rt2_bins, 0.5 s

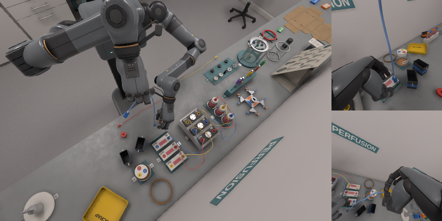R 579 -77 1340, 1 0 -100, 96 -26 1, 0, tips 17 36 108, 24 49 109, 6 44 65, -13 42 58. L 565 -4 969, -5 -41 -91, -99 14 -1, 32, tips 16 -23 123, 26 -71 125, 6 -71 124, -13 -40 66. Base. Camera 809 -144 1780, -33 23 -92, 47 88 6

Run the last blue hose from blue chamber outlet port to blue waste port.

0 128 128 128 128 128 128 255 128 128 128 128 128 128 128 128 128 128 128 128 127 115 129 128 128 128 171 128 128 128 128 128 128 128 128 128 128 128 128 128 128 128
